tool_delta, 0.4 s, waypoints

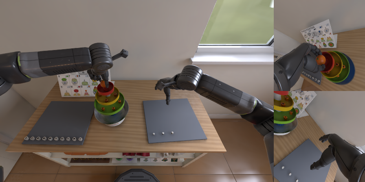R 138 450 400, 0 100 0, -34 0 94, 96, tips 15 -11 123, 23 105 124, 6 105 126, -10 40 66, -21 39 60. L -168 381 425, 0 100 0, 60 0 -80, 37, tips 15 -21 125, 24 -72 126, 7 -73 127, -10 -41 66, -22 -39 59. Base. Head 0 46. Camera 1460, 0 72 69, 100 0 0

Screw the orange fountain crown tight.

R500500500500500500500i500501500m500500500r500500499l500500500 L499500501500499531484t501487497i499507498m499508497r500500497l501500497 B500500500
